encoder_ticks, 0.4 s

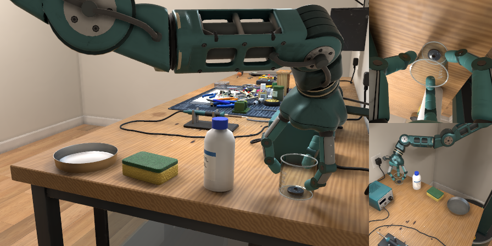R joints -32 49 42 39 -61 136, 533 395 45, -14 18 -97, -35 -93 -12, 53, tips 0 -35 152, 31 18 152, -30 17 152. Torso joints 605. Camera 574 -190 270, -38 89 -25, 92 39 0
1683,2608,2522,2497,1350,3598,53,0,-35,152,31,18,152,-30,17,152,605

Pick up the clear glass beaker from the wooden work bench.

1635,2603,2608,2439,1309,3660,39,0,-21,148,16,9,147,-14,9,146,605
